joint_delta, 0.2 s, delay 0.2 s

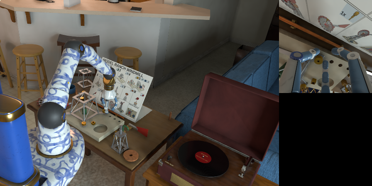R joints -18 52 -25 90 28 44 88, 578 9 60, 0 0 -100, -29 -96 0, 38, tips 0 -27 146, 24 14 147, -24 13 147. Torso joints 539. Base. Camera -656 -642 1009, 81 30 -51, 39 -92 8

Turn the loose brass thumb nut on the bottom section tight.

R462502499498501499537501t500499500i500500500m501502499 B500500500
